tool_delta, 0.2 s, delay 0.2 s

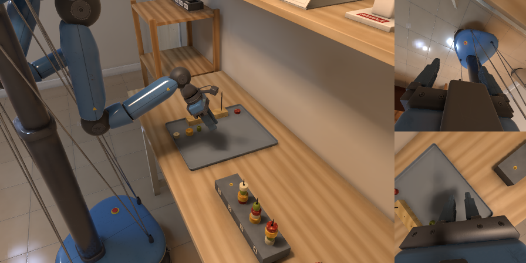R 33 666 931, 50 86 -7, -14 0 -99, 24. L -506 684 1246, 0 100 0, 60 0 -80, 94. Base. Camera 816, -2 60 80, 100 4 0

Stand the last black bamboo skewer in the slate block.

R463385493519500469500 L500500500 B500500500
